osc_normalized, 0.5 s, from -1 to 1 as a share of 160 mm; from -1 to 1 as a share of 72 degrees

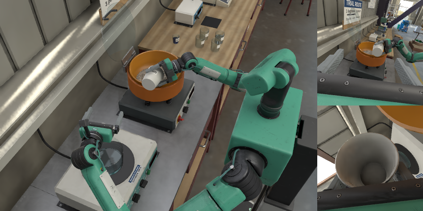R 613 -202 373, 71 64 -29, -41 5 -91, 83. L 609 215 558, 21 -97 -9, -98 -21 1, 110. Camera 123 825 1438, 27 -61 -74, -92 -40 -1

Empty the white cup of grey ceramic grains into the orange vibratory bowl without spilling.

[-0.367, 0.336, -0.209, -0.341, -0.255, 0.272, -0.44, 0.000, 0.000, 0.000, 0.000, 0.000, 0.000, -1.00]
